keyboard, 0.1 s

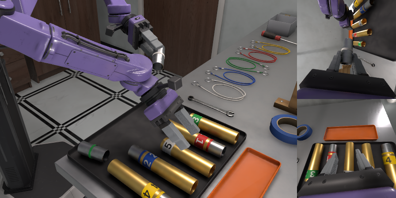R 98 465 519, 63 67 -38, -50 -2 -87, 56. L 23 352 785, 59 33 -74, -10 93 34, 35. Camera 553, 0 56 83, 100 0 0

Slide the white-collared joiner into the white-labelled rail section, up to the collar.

R> d2 f3 s3 i1 e2 L> x10
